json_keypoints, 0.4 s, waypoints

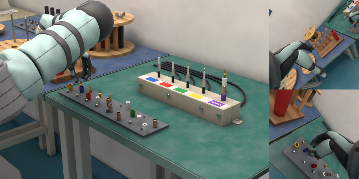R 540 140 58, 1 0 -100, 100 8 1, 19, tips 13 24 104, 20 55 105, 5 55 105. L 373 466 290, 0 0 -100, -100 0 0, 81, tips 13 10 103, 18 -89 104, 3 -90 105. Base. Camera -185 -946 544, 61 70 -38, 75 -66 -2
{"right": {"points": [539.2, 139.5, 177.9, 520.6, 138.2, 57.8, 559.1, 141.4, 58.0], "thumb": [12.9, 24.0, 104.4], "index": [20.0, 55.4, 104.9], "middle": [5.2, 55.1, 104.9]}, "left": {"points": [373.0, 466.5, 410.1, 322.5, 466.3, 290.2, 423.1, 466.3, 290.0], "thumb": [12.7, 10.3, 103.3], "index": [17.8, -89.0, 104.3], "middle": [3.5, -89.5, 105.2]}, "base": [0.0, 0.0, 0.000]}

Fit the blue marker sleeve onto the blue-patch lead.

{"right": {"points": [541.5, 141.0, 149.5, 522.7, 139.6, 29.4, 561.6, 142.8, 29.6], "thumb": [13.0, 23.6, 104.2], "index": [19.9, 55.6, 105.0], "middle": [5.2, 55.3, 105.0]}, "left": {"points": [373.1, 466.7, 410.0, 322.6, 466.5, 290.1, 423.2, 466.5, 289.9]}, "base": [0.0, 0.2, 0.000]}
